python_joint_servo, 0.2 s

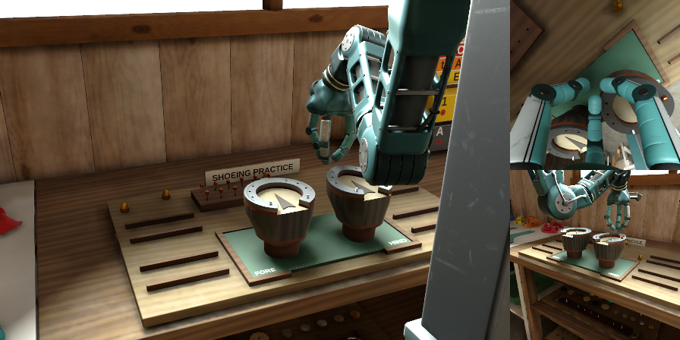R joints 21 11 115 23 -93 150, 455 -96 1035, -1 0 -100, -95 -30 1, 17, tips 0 -17 153, 14 8 152, -15 8 153. Torso joints 836. Base. Camera -417 442 1417, 85 -36 -38, -39 -92 0
arm.servo_j([0.362, 0.191, 2.004, 0.407, -1.619, 2.613])
arm.gripper.move(0.017)
arm.move_thumb(0.000, -0.017, 0.153)
arm.move_index(0.014, 0.008, 0.152)
arm.move_middle(-0.015, 0.008, 0.153)
torso.move(0.836)
base.move(0.000, 0.000, 0.000)

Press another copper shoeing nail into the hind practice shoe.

arm.servo_j([0.237, 0.233, 1.863, 0.339, -1.477, 2.681])
arm.move_thumb(0.000, -0.016, 0.153)
arm.move_index(0.014, 0.008, 0.153)
arm.move_middle(-0.014, 0.008, 0.153)
